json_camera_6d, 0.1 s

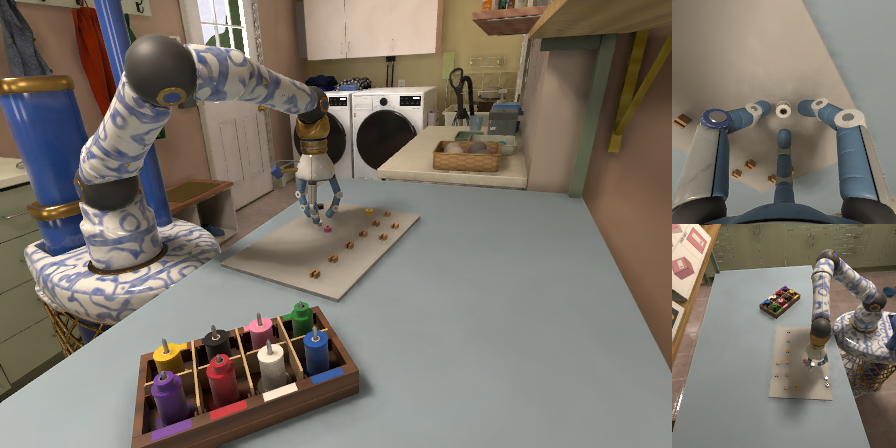R -43 -24 893, 4 92 39, 15 -39 91, 37, tips 0 -26 147, 23 13 146, -22 14 147. Base. Camera 365, -5 -92 -39
{"arm": {"position": [-0.043, -0.024, 0.893], "rotation": [-0.988, -0.021, 0.156, 0.152, -0.395, 0.906], "gripper": 0.037, "thumb": [0.000, -0.026, 0.147], "index": [0.023, 0.013, 0.146], "middle": [-0.022, 0.014, 0.147]}, "base": [0.000, 0.000, 0.000]}

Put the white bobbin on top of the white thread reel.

{"arm": {"position": [-0.042, -0.021, 0.894], "rotation": [-0.987, -0.021, 0.157, 0.152, -0.395, 0.906], "gripper": 0.031, "thumb": [0.000, -0.022, 0.147], "index": [0.020, 0.012, 0.146], "middle": [-0.019, 0.011, 0.147]}, "base": [0.000, 0.000, 0.000]}
